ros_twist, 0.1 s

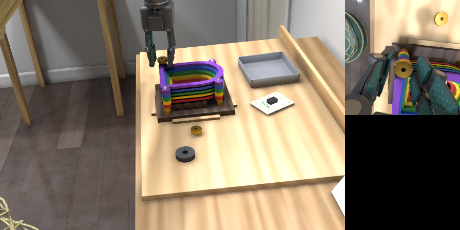R 681 -102 121, -1 0 -100, 85 -53 -1, 36. Camera 277 -1131 640, 32 78 -54, 90 -42 -8

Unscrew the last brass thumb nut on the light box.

twist: {linear: {x: 0.002, y: 0.000, z: -0.005}, angular: {x: -0.04, y: -0.03, z: -2.21}}
gripper: {position: 0.036}
